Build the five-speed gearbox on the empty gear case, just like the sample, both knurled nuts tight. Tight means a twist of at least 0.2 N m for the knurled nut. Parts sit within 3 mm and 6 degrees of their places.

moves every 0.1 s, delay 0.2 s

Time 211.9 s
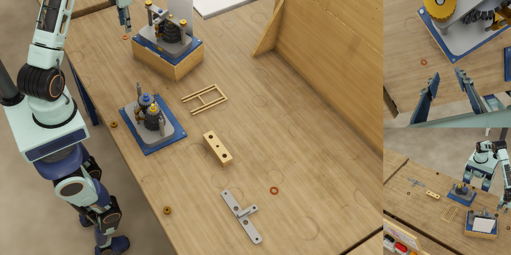C554 R428782602500600499551499414047e408669526

R490542533
R492545529
R493544527
R495537523
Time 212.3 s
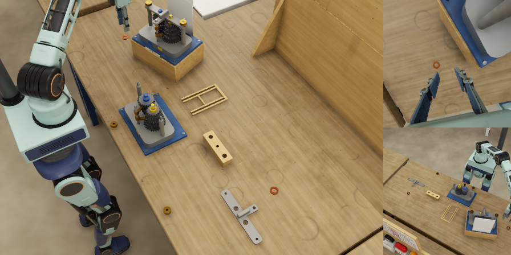C554 R424798615500600499550499414047e406690539

R496527516
R498514509
R500505503501501500500
hold
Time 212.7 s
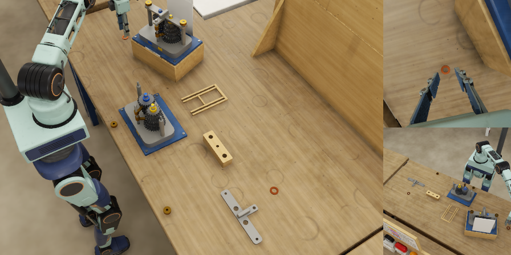C554 R421810623500600499550500414047e405706544

hold
R500507500
R500514501
R500517501
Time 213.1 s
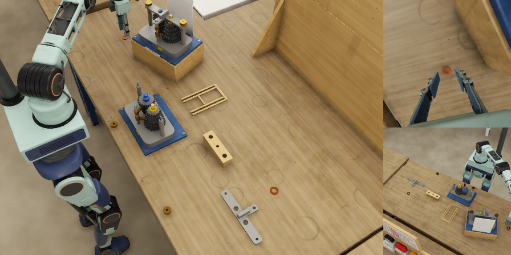C554 R422811623500600500550500413047e405707544

R500514501
R499510500
R499507500
R500504500
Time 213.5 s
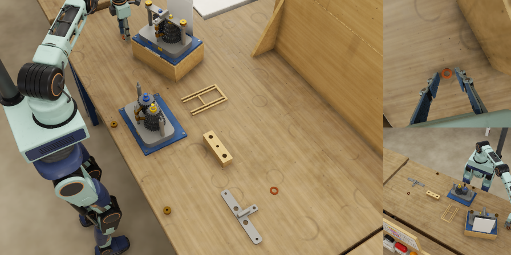C554 R421817623500600500550500413047e405712544

hold
R501502500500500500460
R500502500500500500460
R500502499500500499490
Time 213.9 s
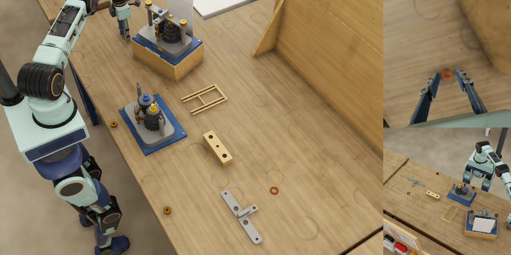C554 R421818623499600500550501413046e405712545

R500502499500500500463
hold
R500502499499500500500
hold
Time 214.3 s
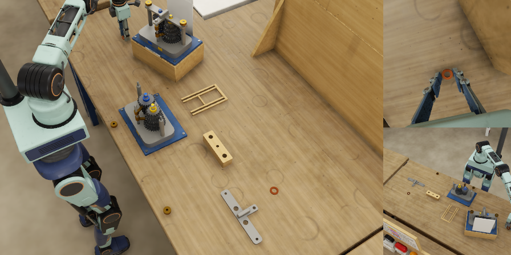C554 R422818623500600500550501413031e405711544

hold
hold
hold
R501488497
R502473493
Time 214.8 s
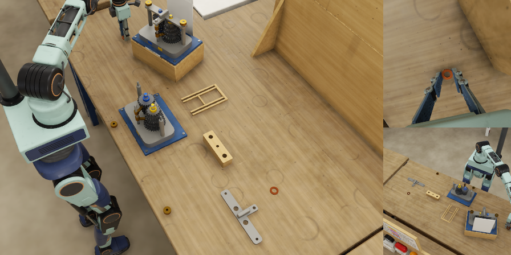C554 R421818623500600500550500413030e405712545

R505459485
R508455475
R509454471
R509454470
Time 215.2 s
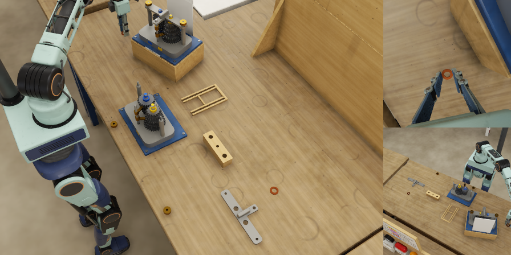C554 R424800615500600501550501413030e406693540

R509455469
R510458467
R512469461
R515481454
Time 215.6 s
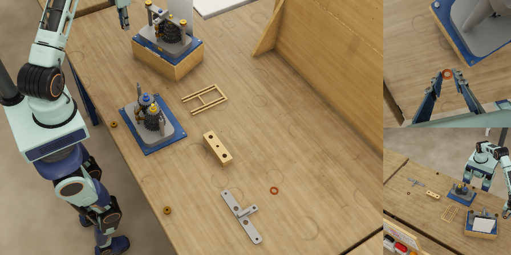C554 R428783603500600501550501413030e407671528

R516491450
R517494448
R517496448
R517496448
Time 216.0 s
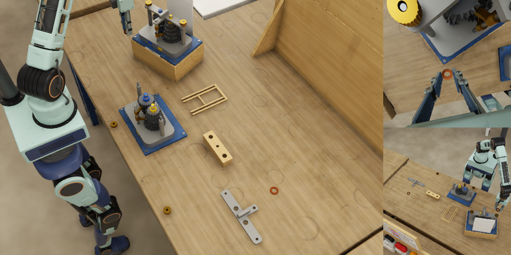C554 R435778582500600501550501413030e410657515

R516496447
R516496448
R517496448
R517496447
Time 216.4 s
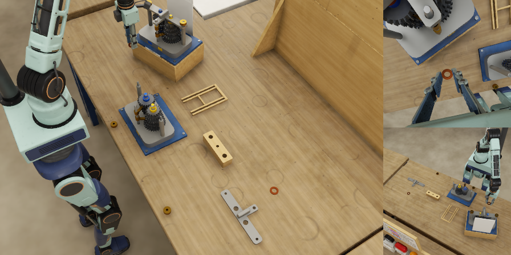C554 R442776559500600501550500413030e411647501

R517496447
R516496449
R516497448
R516497448
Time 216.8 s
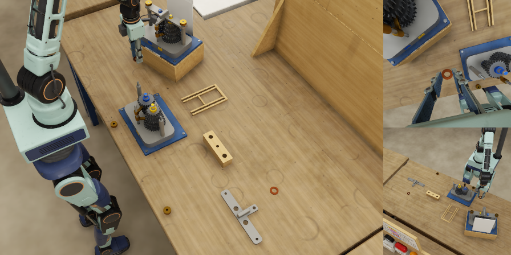C554 R449775536500600500550500413030e411641488

R516497448
R516498449500500501500
R514500458
R510501469499500500500
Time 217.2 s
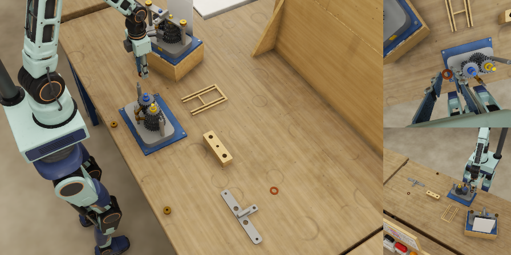C554 R456773514500600501550501413030e411638478

R505501484
hold
hold
hold
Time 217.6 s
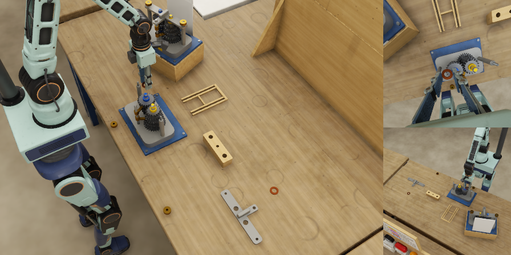C554 R459774505500600500550500413030e411637475

R499502492
R499504484
R499504482
R499503484
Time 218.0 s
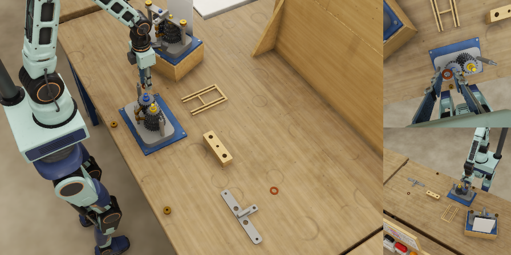C554 R459775501500600500550500413030e411637474

R499504491
R500507497
R500508500
R500508501
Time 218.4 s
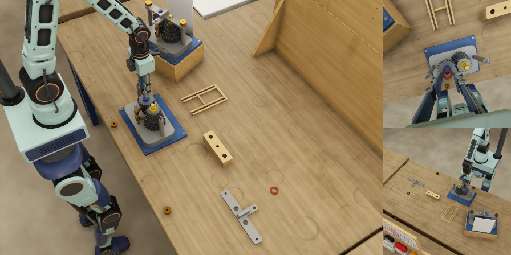C554 R459777498500600500550500413030e412637473

R500509500
R500511500
R500512500
R500511500
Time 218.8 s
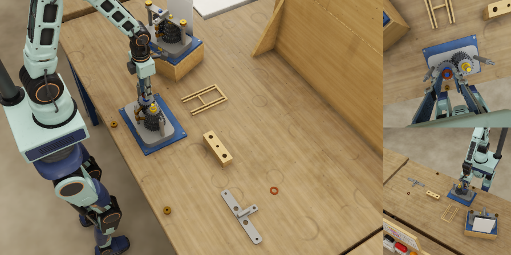C554 R459782498500600500550500413030e415638475

R500507500
hold
hold
R499500499500500500513
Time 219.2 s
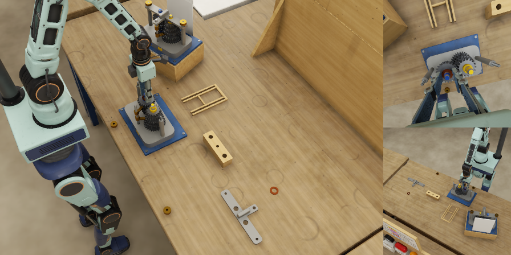C554 R459784498500600500550500413030e418640476

hold
R500500500
hold
hold
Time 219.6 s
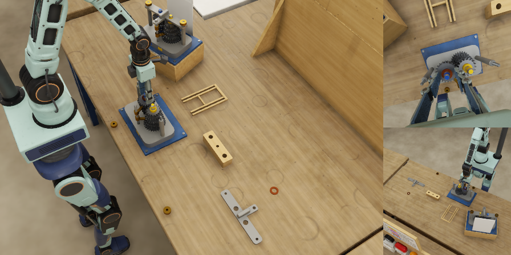C554 R459784498500600500550500413044e417639476

hold
R500489500
R500479500
R500475500
R500479500
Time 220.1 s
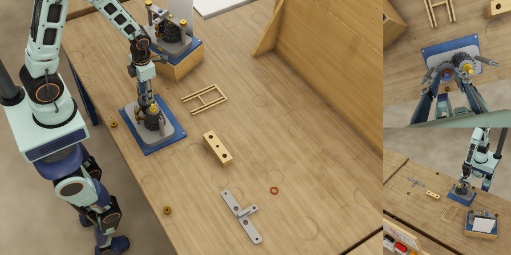C554 R459781498500600500550500413044e414638474

R501487500
hold
hold
hold
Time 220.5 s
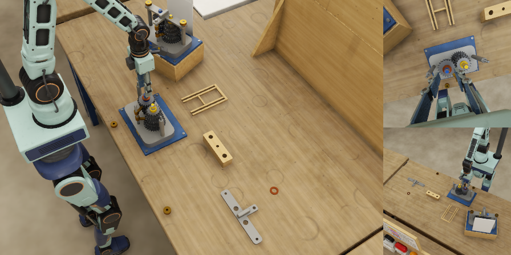C554 R459773498500600500550500413044e409636471

hold
B500497500
B499492500
B498486500
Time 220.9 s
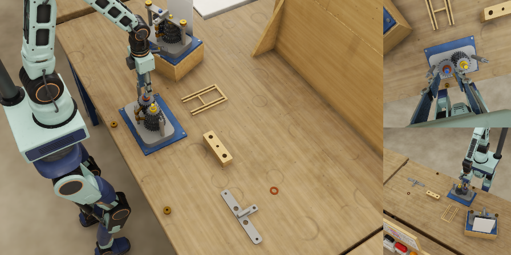C554 R459774497500600500550500413044e410636471

B498481500
R500500500 B498477500
B498474500
B497470501
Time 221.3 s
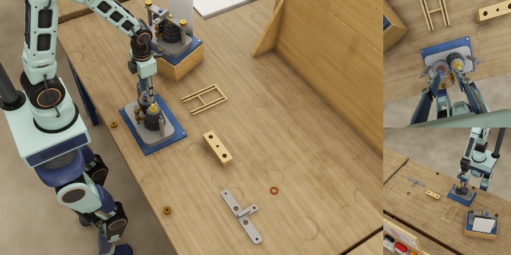C554 R462774489500600500550500413044e413636464

B497466501
B496464500
B496464500
B496464500
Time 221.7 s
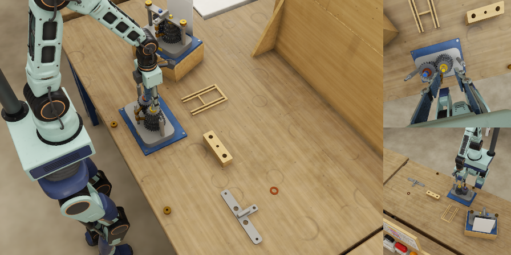C554 R468774477500600500550500413044e418636451

B497464501
B497465501
B497468500
B497471500
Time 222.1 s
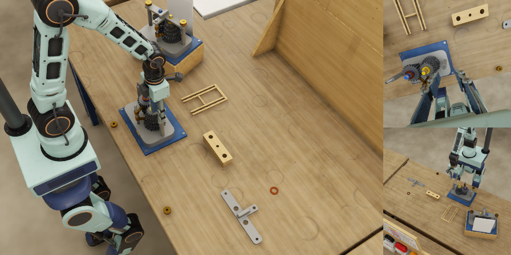C554 R474774463500600500550500413044e425636437

B497475500
B498479500
B499484500
B499489501
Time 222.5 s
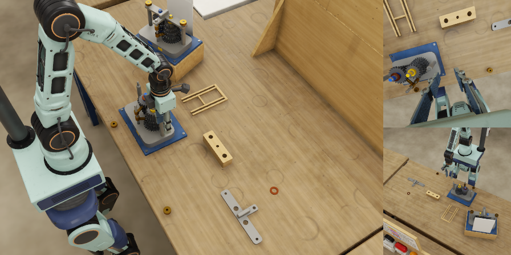C554 R478774453500600500550500413044e429636426

B499494500
hold
hold
hold
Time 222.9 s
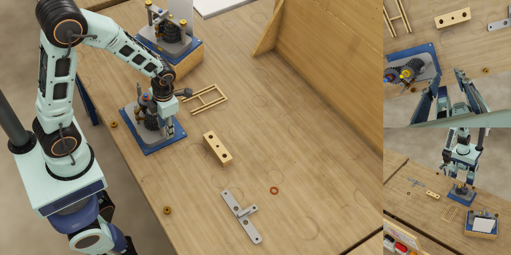C554 R480774450500600500550500413044e431636423

hold
hold
R513505495500500500503
R527510490
R539515486
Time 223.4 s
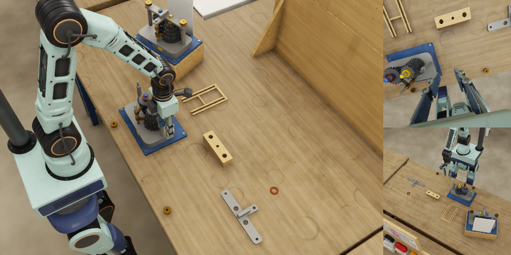C554 R482774449500600500550500414044e432636424

R546517483
R549518482
R550518482
R550517482
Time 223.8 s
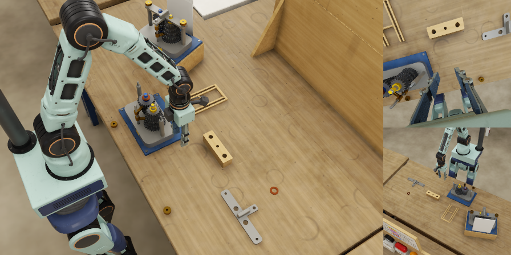C554 R498780443499600500550500413047e448643426

R550517481
R550518481
R550519482
R549518483
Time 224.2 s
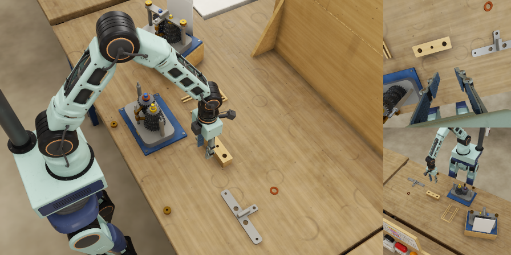C554 R520788435499600500550500413047e465654425

R550517482
R551518482
R549518482500501499500
R550518482
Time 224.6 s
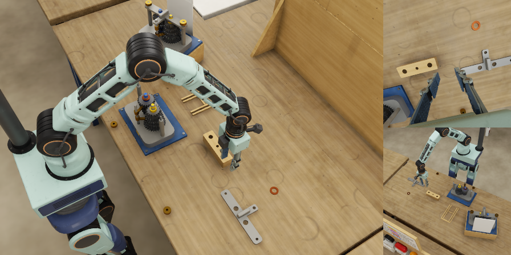C554 R541796427499600500550500413047e479669421

R550518482
R550518482
R548517483
R540515485
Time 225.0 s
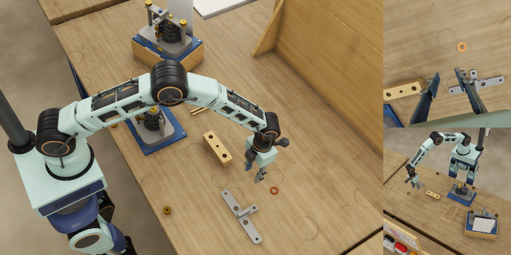C554 R563804419498600500549500413047e491690416

R531511489
R517506495
hold
hold
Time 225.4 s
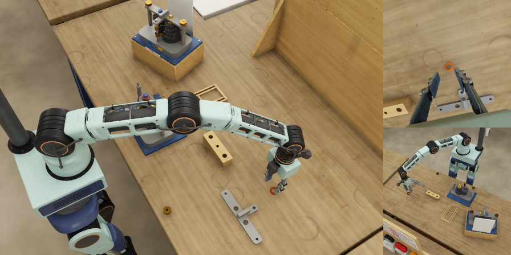C554 R578809414499600500549500413047e497710413

hold
hold
hold
hold
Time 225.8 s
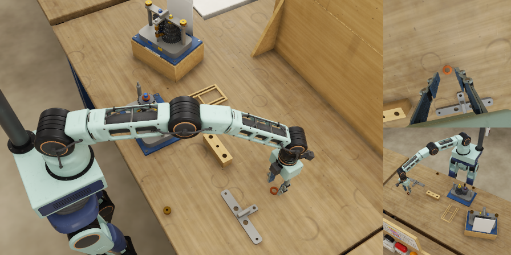C554 R579810413500600499549500413047e496709413

hold
hold
R500507500501500500500
R500514499
R500517499
